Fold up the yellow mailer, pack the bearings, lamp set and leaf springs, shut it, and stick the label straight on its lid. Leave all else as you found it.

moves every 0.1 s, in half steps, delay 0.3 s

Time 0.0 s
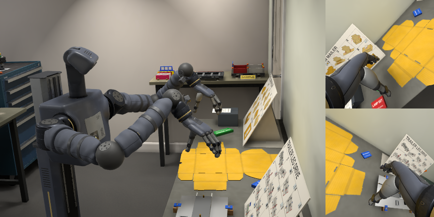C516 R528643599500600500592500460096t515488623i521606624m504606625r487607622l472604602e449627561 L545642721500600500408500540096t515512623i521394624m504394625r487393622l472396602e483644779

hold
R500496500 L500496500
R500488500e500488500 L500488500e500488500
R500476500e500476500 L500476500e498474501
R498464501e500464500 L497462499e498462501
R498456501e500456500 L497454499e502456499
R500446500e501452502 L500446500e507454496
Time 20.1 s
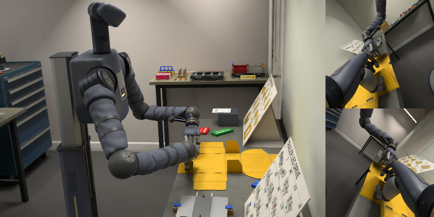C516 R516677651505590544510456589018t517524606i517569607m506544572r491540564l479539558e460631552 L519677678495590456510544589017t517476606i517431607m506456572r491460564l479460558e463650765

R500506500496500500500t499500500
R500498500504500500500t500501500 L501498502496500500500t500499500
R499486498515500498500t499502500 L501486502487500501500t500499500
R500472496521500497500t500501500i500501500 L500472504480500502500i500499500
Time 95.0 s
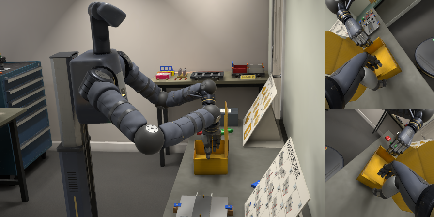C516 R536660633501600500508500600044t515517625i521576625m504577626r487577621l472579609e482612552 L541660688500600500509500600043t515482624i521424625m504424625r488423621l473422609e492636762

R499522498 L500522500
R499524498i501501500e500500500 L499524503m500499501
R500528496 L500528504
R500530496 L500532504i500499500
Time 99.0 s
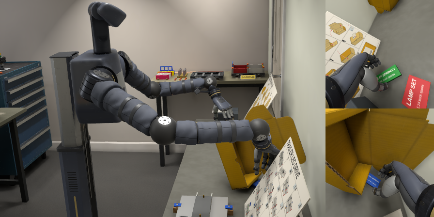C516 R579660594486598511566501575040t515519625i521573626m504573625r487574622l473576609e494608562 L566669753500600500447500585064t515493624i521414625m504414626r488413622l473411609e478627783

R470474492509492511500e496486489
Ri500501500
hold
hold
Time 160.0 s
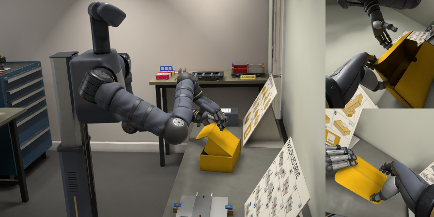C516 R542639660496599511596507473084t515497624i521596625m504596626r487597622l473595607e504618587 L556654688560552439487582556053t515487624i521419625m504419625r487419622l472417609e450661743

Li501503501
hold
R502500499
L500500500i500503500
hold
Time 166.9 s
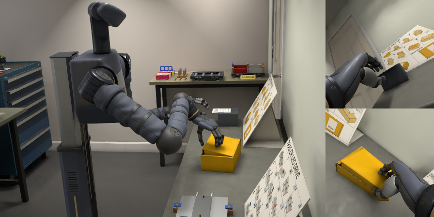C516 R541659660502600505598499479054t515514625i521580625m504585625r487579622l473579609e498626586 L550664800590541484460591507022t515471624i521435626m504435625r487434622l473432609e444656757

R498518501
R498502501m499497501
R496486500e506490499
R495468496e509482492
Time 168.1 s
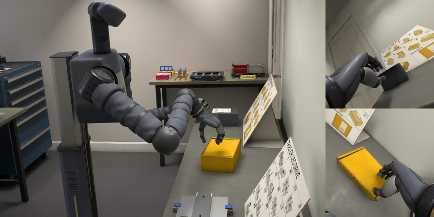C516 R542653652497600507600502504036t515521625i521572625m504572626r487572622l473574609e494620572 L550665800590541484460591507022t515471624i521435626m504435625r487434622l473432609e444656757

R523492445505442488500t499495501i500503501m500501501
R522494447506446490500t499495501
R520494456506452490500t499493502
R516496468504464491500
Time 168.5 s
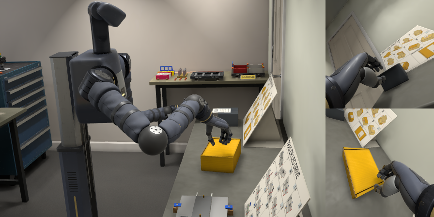C516 R547651641502599510588493546023t516529623i521566624m504568624r488570622l473572609e484613555 L550664800590541484460591507022t515471624i521435626m504435625r487434622l473432609e444656757

R510496478503474494500
R505498488501484497500e499490494
R501500495
hold
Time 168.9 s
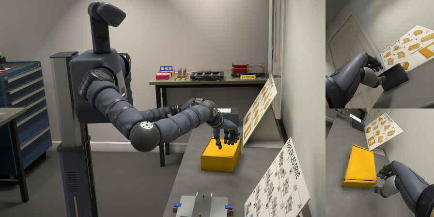C516 R552650631505599515567485573030t515525624i521569625m504570625r488570622l473572609e479607548 L550664800590541484460591507022t515471624i521435626m504435625r487434622l473432609e444656757

hold
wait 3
R497500499
hold
hold
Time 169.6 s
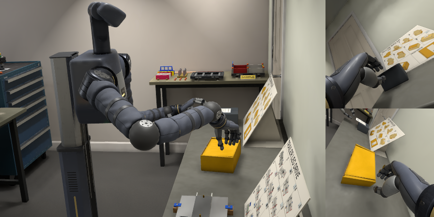C516 R553649630505599516561484577030t515525624i521569625m504570625r488570622l473572609e479606547 L550664800590541484460591507022t515471624i521435626m504435625r487434622l473432609e444656757

L503500498
L519500496
L537500492
L551498491
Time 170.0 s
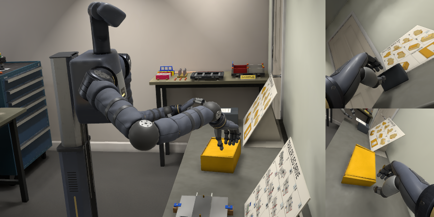C516 R552649630505599516561484577030t515525624i521569625m504570625r488570622l473572609e479606547 L550664800590541484460591507022t515471624i521435626m504435625r487434622l473432609e444656757

L552500490t500496500i500506499m500504500r500505500l500504500
L533500492t500495500l500505500
Li500506500m500504500r500506500l500505500
Lt500496500i500504500m500505500r500506500l500505500
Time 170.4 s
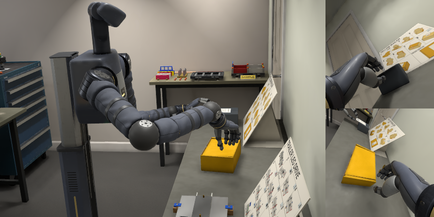C516 R552649630505599516561484577030t515525624i521569625m504570625r488570622l473572609e479606547 L558664798590540484460591507021t515471624i521435626m504435625r487434622l473432609e450656757

Lt500496500i500504500r500506500l500505500
Li500505500m500505500r500506500l500505500
Lt500496500i500505500m500505500r500506500l500506500
Lt500496500i500505500m500505500l500506500
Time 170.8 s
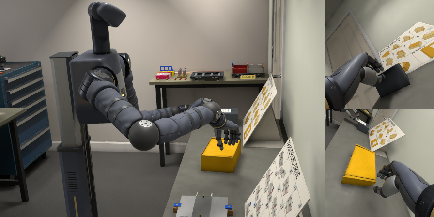C516 R552649630505599516561484577030t515525624i521569625m504570625r488570622l473572609e479606547 L561664798590541484460591507010t515466624i521442625m504441625r487442622l473439609e453655757

Lt499496500i500501500m500505500
Lt500499500i500502500m499500500r500503499l500503500
Lt500494498i500504498m500501499r500504499l500504500
Lt501489496i499507497m500502498r501503499
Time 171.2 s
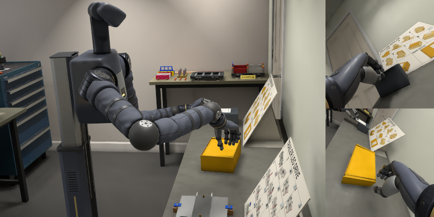C516 R552649630505599516561484577030t515525624i521569625m504570625r488570622l473572609e479606547 L561664798590541484460591507001t515462625i521446626m504446626r487448622l472446609e453655757

Lt501485494i499509496m500504497r501503499
Li499508497m500504498
Li499509497
L497500502t501488496r501504498
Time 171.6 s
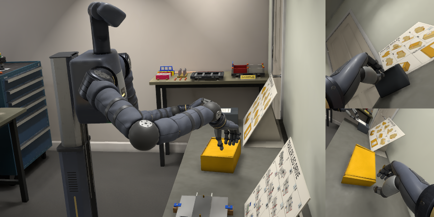C516 R552649630505599516561484577030t515525624i521569625m504570625r488570622l473572609e479606547 L561664798590540484460591507000t515461624i521447625m504446625r487448622l472450610e453655757

L490496503
L478490506
L465480507m501505498l500501500
L451460503e446500506
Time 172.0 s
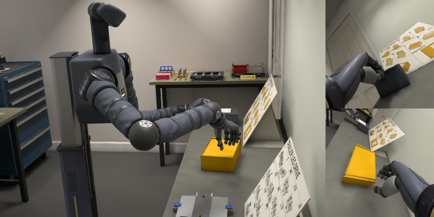C516 R552649630505599516562484577030t515525624i521569625m504570625r488570622l473572609e479606547 L561664798590540484460591507000t515460624i520447626m504447625r487449622l473450609e453655757

L453444488500502500500i500510496r500501499
R500500500 L470440448500504500500
L486446409501506502500
L492462384501506502500e449512460
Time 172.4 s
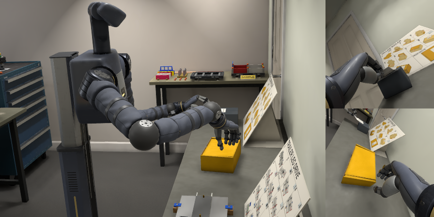C516 R552649630505599516561484577030t515525624i521569625m504570625r488570622l473572609e479606547 L553658798590541484460591507000t515458623i520447626m504447625r488452620l473451610e446656758

L493482374500506500500e453512451
L493494374e456508452
L496496375500504500500e454500469
L495500373500504500500e454494485
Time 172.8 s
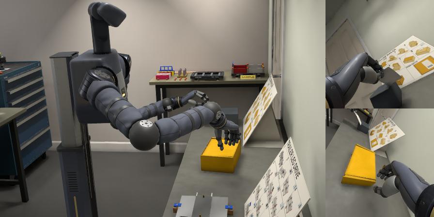C516 R553650630505599516561484577030t515525624i521569625m504570625r488570622l473572609e479606547 L550649778589542481459591509000t515458623i522448626m505447625r488451620l473451609e434657752

L494500371500504500500e462496483
L493500374500504500500e472496484
L493498374500504500500e481500479
L495500373498504501500e489504469
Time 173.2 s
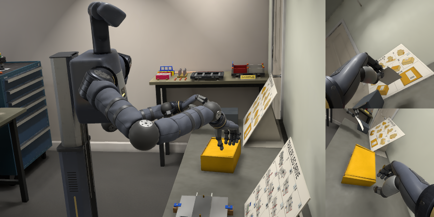C516 R552649630505599516561484577030t515525624i521569625m504570625r488570622l473572609e479606547 L550648751588542479459591510000t515458623i522448626m505447625r488451620l473451609e424658745

L495500373498504501500e495506464
L495500373500504500500
L495498373500504500500
L495498373501504502500
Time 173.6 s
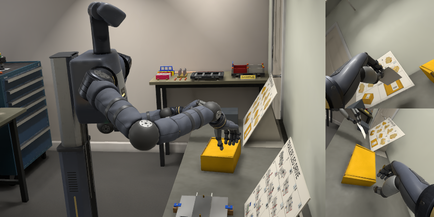C516 R552649630505599516561484577030t515525624i521569625m504570625r488570622l473572609e479606547 L549648723587543476459590511000t515458623i522448626m505447625r488451620l473451609e419658740

L493498374501504502500
L494500376500504500500
L494500376500506500500e519506449
L496500386e533508485
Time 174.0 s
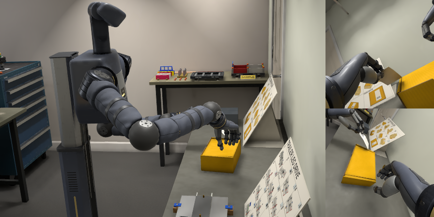C516 R552649630505599516561484577030t515525624i521569625m504570625r488570622l473572609e479606547 L548648695586543475458590512000t515458623i522448626m505447625r488451620l473451609e420659731

L495500408e541510511
L497500435498502501500e538508513
L498502457e531506514
L499502478501502502500e518502508
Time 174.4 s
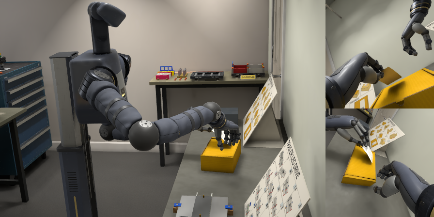C516 R552649629505599516561484577030t515525624i521569625m504570625r488570622l473572609e479606547 L547647670586543473459590513000t515458623i522448626m505447625r488451620l473451609e425661722

hold
hold
Lt502490496
hold
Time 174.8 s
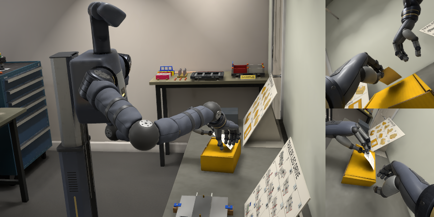C516 R552649630505599516561484577030t515525624i521569625m504570625r488570622l473572609e479606547 L547648662585544472458590514000t515458623i522448626m505447625r488451620l473451609e431662724

hold
hold
L498500501
hold
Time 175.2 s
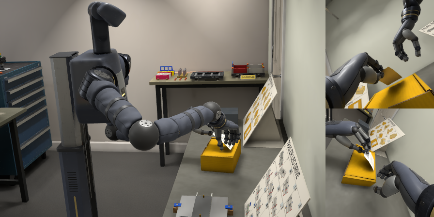C516 R552649630505599516561484577030t515525624i521569625m504570625r488570622l473572609e479606547 L547648662585544472458590514000t516458623i522448625m505447625r488451620l473451609e431662725

hold
hold
R502502508500498500500 L501506497502496499500
R503504517497496502500 L500512496503494498500e510502508
R505508532492492502500 L496520498504494500500e518502527
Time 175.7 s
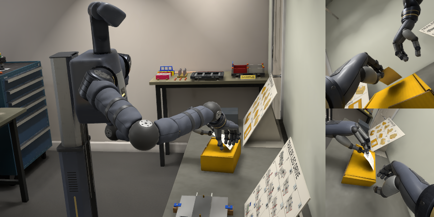C516 R552649630505599516561484577030t515525624i521569625m504570625r488570622l473572609e479606547 L547648662585544472458590514000t516458623i522448625m505447625r488451620l473451609e431662725

R507512544488488503500 L493528500504494500500e523502540
R509514555486486504500 L490532503e524500544
R510514557486486504500 L487534505e516498539
R510516557486486504500 L485534506
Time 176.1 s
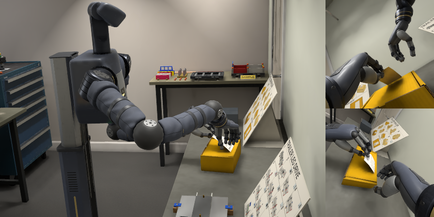C516 R553651634504599513558488580030t515525624i521569625m504570625r488570622l473572609e482606550 L546651662586544476458590515000t516458623i522448625m505447625r488451620l473451609e433662727

R510514552487486501500 L486532504
R503508533 L492520502
hold
R499500498500500500500
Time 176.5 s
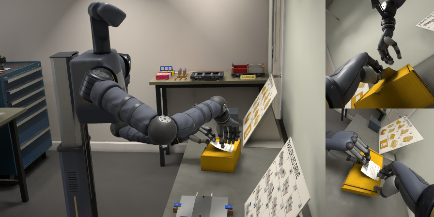C516 R555654646500600502549498587030t515525624i521569625m504570625r488570622l473572609e493607560 L544658663587544477458590515000t516458623i522448625m505447625r488451620l473451609e436662735

hold
hold
hold
R506504510
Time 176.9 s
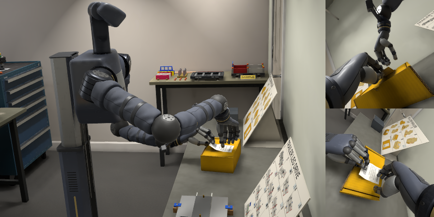C516 R555655648500600500547500588030t515525624i521569625m504570625r488570622l473572609e496607564 L543660663587544477458590515000t516458623i522448625m505447625r488451620l473451609e437662737

R511508519
R520514534
R524520541
R518526531
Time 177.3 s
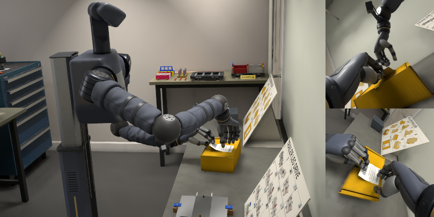C516 R556655650500600500547500588030t515525624i521569625m504570625r488570622l473572609e497608565 L543660663587544477458590515000t516458623i522448625m505447625r488451620l473451609e436662737

R508528514
R502524503
R500520500 Lt502493498i499508497
R500514500 L502498499502500508500t501498499i500503499m500501499e495500491
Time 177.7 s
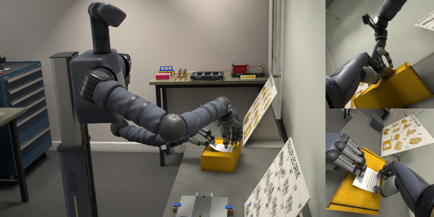C516 R560660657500600500547500588030t515525624i521569625m504570625r488570622l473572609e501610572 L543660663587544477458590515000t516458623i522448625m505447625r488451620l473451609e436662737

R500516500 L504496500505500516500t500501500i500499500m500499500r500499500l500499500e492502486
R500516500 L506494499507500519500t500502500i500497500m500497500r500497500l500497500e501502490
L508494498507500519500t500503500i500496500m500496500r500496500l500496500e520502502
L510494497508500521500t500504500i500495500m500495500r500495500l500495500e540500516
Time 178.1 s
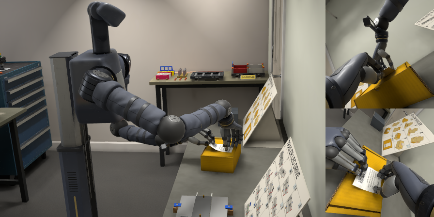C516 R560662657501600500547500588030t515524624i521569625m504569625r488570622l473572609e501612573 L543660663585548478455588516000t516460624i522448626m505447625r488451620l473451609e436662736

Ri500501501 L510498497509500523500t500509500i500492500m500493500r500491501l499486501e554498524
L508500498508500525500t500510501r500491501l500487500e553498520
Rm500501501 L508502498510500529500t499509501r500493501l499492500e550498510
Rt501502500 L508504498510500533500t499506500l500497499
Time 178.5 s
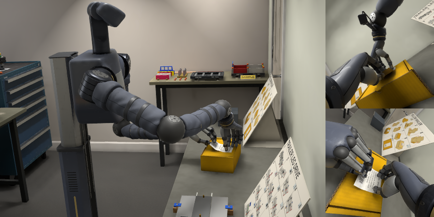C516 R560662657501600500547500588030t515523624i521569625m504569625r488570622l473572609e501612574 L544659662577561481442579520005t516463624i522443625m505443625r488446620l473446609e440662736

L508506498512500537500t499504500i499500500
Rt501503500 L508506498512500537500t499502500r500499500
Ri500502500 L508504498511500535500e574486496
L502502499507500524500t499500500e556488504
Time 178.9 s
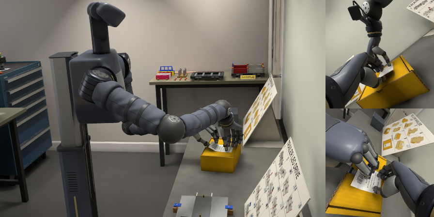C516 R560662657501600500547499588030t515523624i521568625m504569625r488570622l473572609e501612574 L545660662562577486426563525020t515473624i522438625m505438625r488438622l472435609e451661739

Ri500502500m500501501 L498502504t500499500
Rt500503500 L495502503
Rm499502501 L493500504t499500501
Rt500504500 L495498503t500498500
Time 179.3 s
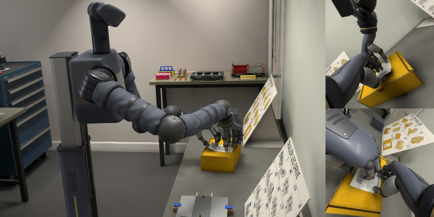C516 R560662657501600500547500588031t515523624i521569625m504569625r488570622l473572609e501612574 L545661662545589491415545528019t515472624i521438625m505438625r488437622l472435609e464659738

R499516498 L498498501t500497500
hold
hold
Rm500502501
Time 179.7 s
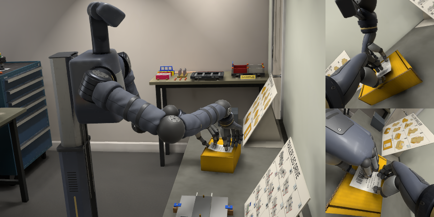C516 R560662657501600500547500588031t515524625i521570625m504569625r488570622l473572609e501612574 L543661663545589491415545528018t515471624i521438625m505438625r488437622l472435609e463659739

hold
hold
Ri500499500
Rt501504499
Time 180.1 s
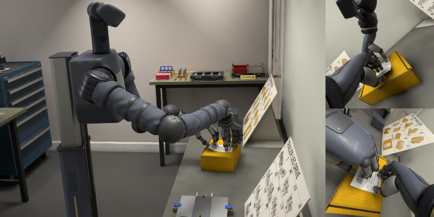C516 R560662657501600500547500588031t515524625i521570625m504569625r488570622l473572609e501612574 L543660662545589491415545528016t515469624i521438625m505438625r488437622l472435609e463659739

L504502500
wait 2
L503502501
hold
Rt500502500m500503502
